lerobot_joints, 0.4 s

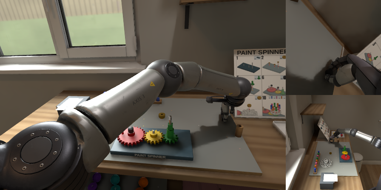R joints 113 53 -61 47 82 -49 -70, 334 -725 26, 0 0 -100, 80 -60 0, 16, tips 13 24 104, 20 53 105, 5 53 105, -8 34 55. Torso joints 694. Base. Camera -146 -245 435, 87 -25 -43, -30 -95 -6
{"j1.pos": 113.0, "j2.pos": 52.6, "j3.pos": -60.8, "j4.pos": 47.2, "j5.pos": 81.8, "j6.pos": -48.9, "j7.pos": -70.2, "grip.pos": 20, "thumb_x.pos": 12.8, "thumb_y.pos": 24.2, "thumb_z.pos": 104.3, "index_x.pos": 19.9, "index_y.pos": 52.7, "index_z.pos": 105.3, "middle_x.pos": 5.1, "middle_y.pos": 52.6, "middle_z.pos": 105.2, "ring_x.pos": -8.2, "ring_y.pos": 33.8, "ring_z.pos": 55.2, "t1.pos": 693.8, "forward.pos": 0.0, "left.pos": 0.0, "turn_left.pos": 0.0}

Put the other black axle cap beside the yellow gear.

{"j1.pos": 113.0, "j2.pos": 52.6, "j3.pos": -60.8, "j4.pos": 47.2, "j5.pos": 81.8, "j6.pos": -48.9, "j7.pos": -70.2, "grip.pos": 1, "thumb_x.pos": 13.7, "thumb_y.pos": 33.3, "thumb_z.pos": 102.5, "index_x.pos": 19.0, "index_y.pos": 48.9, "index_z.pos": 104.5, "middle_x.pos": 4.9, "middle_y.pos": 49.1, "middle_z.pos": 104.2, "ring_x.pos": -8.2, "ring_y.pos": 33.8, "ring_z.pos": 53.1, "t1.pos": 693.8, "forward.pos": 0.0, "left.pos": 0.0, "turn_left.pos": 0.0}
